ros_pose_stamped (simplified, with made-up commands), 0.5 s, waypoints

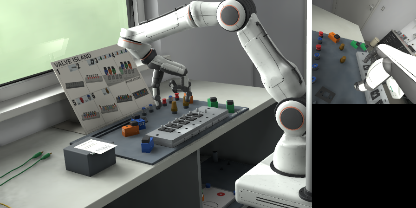R 581 -64 96, -3 -4 -100, -60 -80 5, 63, tips 21 6 177, 21 119 178, 9 62 105, -14 58 93, -30 55 85. Base. Camera -564 1422 656, 61 -74 -29, -78 -62 -8
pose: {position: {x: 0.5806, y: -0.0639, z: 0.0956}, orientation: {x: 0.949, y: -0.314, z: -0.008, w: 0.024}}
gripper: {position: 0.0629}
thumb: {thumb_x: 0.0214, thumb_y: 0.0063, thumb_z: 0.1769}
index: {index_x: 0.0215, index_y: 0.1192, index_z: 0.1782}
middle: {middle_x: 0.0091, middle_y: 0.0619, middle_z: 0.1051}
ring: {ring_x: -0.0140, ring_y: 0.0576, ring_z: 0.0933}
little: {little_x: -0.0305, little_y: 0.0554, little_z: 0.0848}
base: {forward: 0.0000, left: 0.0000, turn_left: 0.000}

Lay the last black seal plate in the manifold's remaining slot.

pose: {position: {x: 0.6619, y: -0.0377, z: 0.0956}, orientation: {x: 0.990, y: 0.143, z: -0.004, w: 0.011}}
gripper: {position: 0.0336}
thumb: {thumb_x: 0.0213, thumb_y: 0.0264, thumb_z: 0.1769}
index: {index_x: 0.0214, index_y: 0.0996, index_z: 0.1781}
middle: {middle_x: 0.0091, middle_y: 0.0617, middle_z: 0.1047}
ring: {ring_x: -0.0141, ring_y: 0.0576, ring_z: 0.0921}
little: {little_x: -0.0300, little_y: 0.0555, little_z: 0.0845}
base: {forward: 0.0000, left: -0.0001, turn_left: 0.000}
